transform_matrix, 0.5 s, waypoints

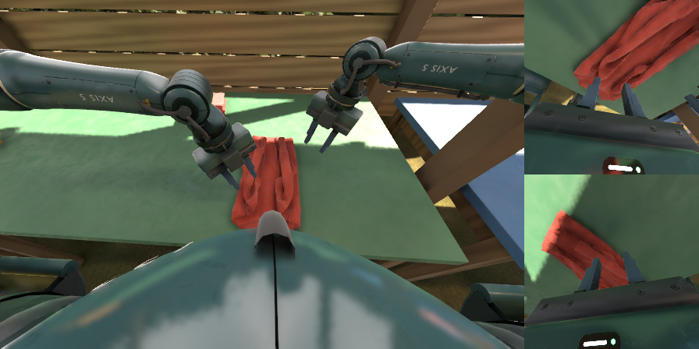R 479 -126 109, 0 19 -98, -57 -81 -15, 39. L 353 59 103, 2 -31 -95, 57 -78 26, 39. Base. Head 3 52. Camera 105 4 434, 62 3 -78, 5 -100 0
right matrix: 0.823 -0.568 -0.001 0.479 -0.558 -0.809 0.187 -0.126 -0.107 -0.154 -0.982 0.109; gripper: 0.039
left matrix: 0.819 0.574 0.022 0.353 0.552 -0.775 -0.307 0.059 -0.159 0.264 -0.951 0.103; gripper: 0.039
base: 0.000 0.000 0.000
head: 0.050 0.901

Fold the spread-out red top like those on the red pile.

right matrix: 0.572 -0.820 -0.008 0.409 -0.789 -0.553 0.266 -0.125 -0.222 -0.146 -0.964 0.106; gripper: 0.043
left matrix: 0.579 0.816 0.003 0.335 0.771 -0.546 -0.329 0.088 -0.267 0.192 -0.944 0.101; gripper: 0.042
